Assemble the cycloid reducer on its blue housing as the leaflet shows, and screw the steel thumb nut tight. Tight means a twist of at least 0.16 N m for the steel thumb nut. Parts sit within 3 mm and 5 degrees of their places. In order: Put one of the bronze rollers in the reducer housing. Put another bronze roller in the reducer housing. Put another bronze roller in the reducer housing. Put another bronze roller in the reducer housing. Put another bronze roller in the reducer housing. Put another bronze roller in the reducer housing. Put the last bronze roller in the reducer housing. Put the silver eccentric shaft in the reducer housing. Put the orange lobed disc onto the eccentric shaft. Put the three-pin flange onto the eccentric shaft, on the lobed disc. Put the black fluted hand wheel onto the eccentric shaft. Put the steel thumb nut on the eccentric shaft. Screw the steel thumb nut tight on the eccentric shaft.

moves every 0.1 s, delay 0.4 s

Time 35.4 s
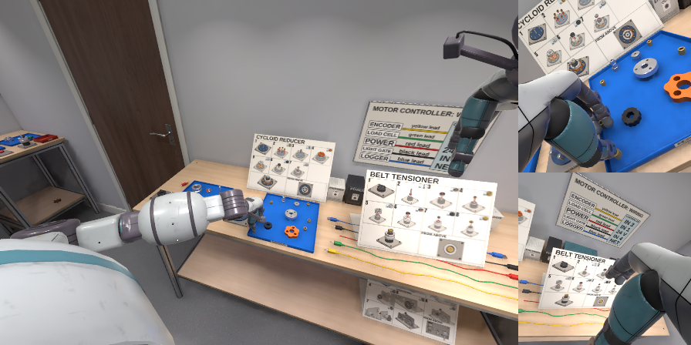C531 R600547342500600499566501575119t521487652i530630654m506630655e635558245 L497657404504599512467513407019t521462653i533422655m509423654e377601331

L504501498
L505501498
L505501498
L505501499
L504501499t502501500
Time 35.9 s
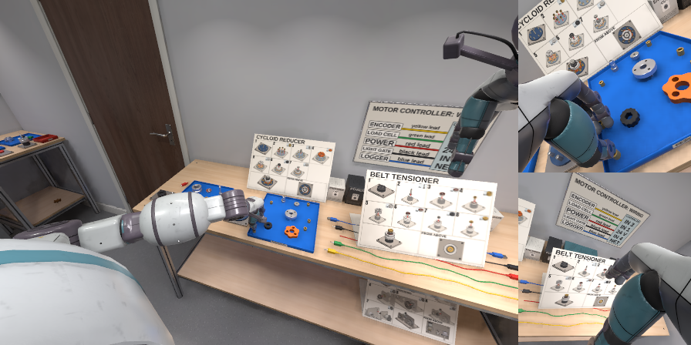C531 R600547342500600499566501575119t521487652i530630654m506630655e635558245 L498657404504599512467513407019t520462653i533422655m509423654e378603332

L505501499
L505501498
L505500498
L504500498
L505500499
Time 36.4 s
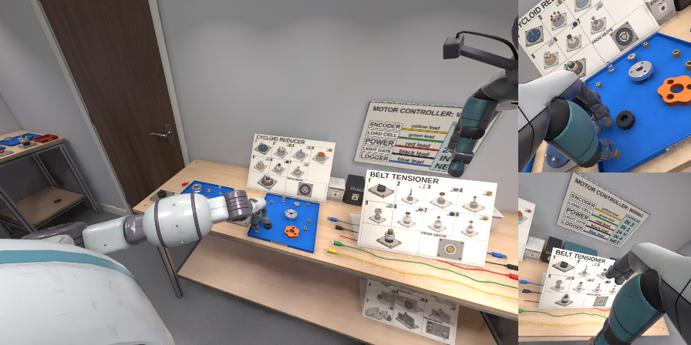C531 R600547342500600499566501575119t521487652i530630654m506630655e635558245 L500657403504599512467513407019t521461653i533422655m509423654e380604332

L505501499
L505501499t501501501
L504501499
L504501499
L503501499
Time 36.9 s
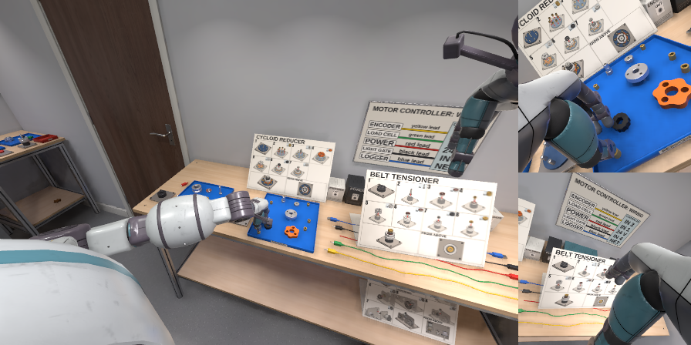C531 R600547342500600499566501575119t521487652i530630654m506630655e635558245 L502657402504599512467513407019t522461653i533422655m509423654e382606332

hold
L500499500
L500497500500501499500t501502500
L499496499500506499500
L499496498499511500500t499500500e487477506
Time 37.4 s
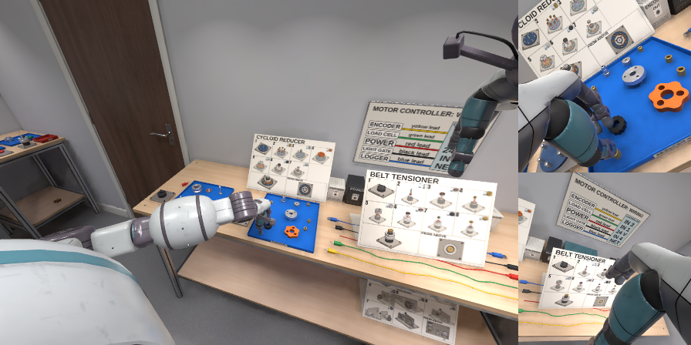C531 R600547342500600499566501575119t521487652i530630654m506630655e635558245 L504657402504599512467513407019t521461654i533422655m509423654e383608332

L497498498499516501500
L497499498499519501500
L497500498498520500500
L497499498498520500500
L497500497498521500500
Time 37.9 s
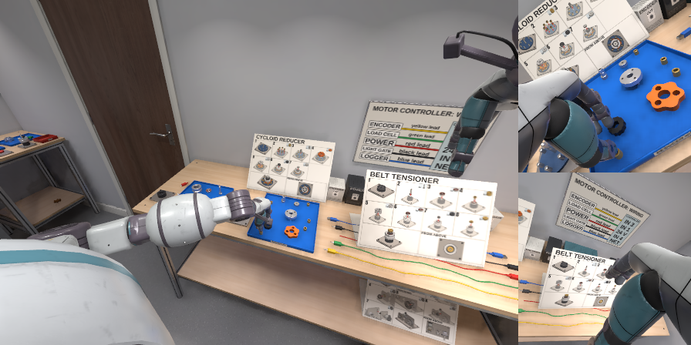C531 R600547342500600499566501575119t521487652i530630654m506630655e635558245 L504655401505599511460512409021t522463654i533422655m509423654e381604333

L497500497498521501500
L498500498498521501500
L498500498499521501500
L498500498499521501500
L498500498499520501500
